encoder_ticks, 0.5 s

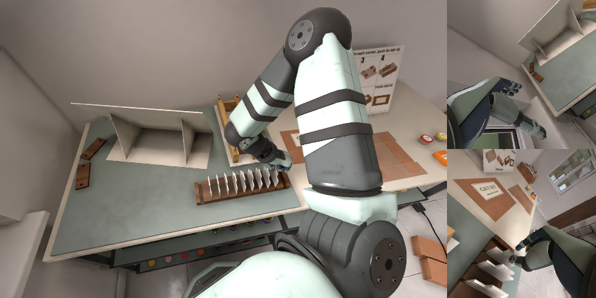R joints 130 22 17 129 66 -15 104, 311 -368 112, -3 -5 -100, -46 -89 6, 6, tips 13 26 105, 13 52 106, 5 37 62, -8 34 55. L joints 162 -11 -64 124 -63 -23 -30, 390 342 351, -1 0 -100, -97 25 1, 81, tips 13 10 103, 18 -89 104, 3 -89 105, -11 -90 102. Torso joints 748. Base. Head -31 53. Camera 117 -38 673, 51 -31 -80, -51 -86 0
3522,2298,2238,3512,2798,1878,3231,6,13,26,105,13,52,106,5,37,62,-8,34,55,3893,1928,1323,3458,1327,1791,1710,81,13,10,103,18,-89,104,3,-89,105,-11,-90,102,748,0,0,2048,1696,2654

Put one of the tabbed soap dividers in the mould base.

3496,2295,2237,3500,2789,1894,3239,5,13,27,105,13,52,106,5,37,62,-8,33,55,3893,1928,1323,3459,1327,1791,1710,81,13,10,103,18,-89,104,3,-89,105,-11,-90,102,748,0,0,2048,1695,2653
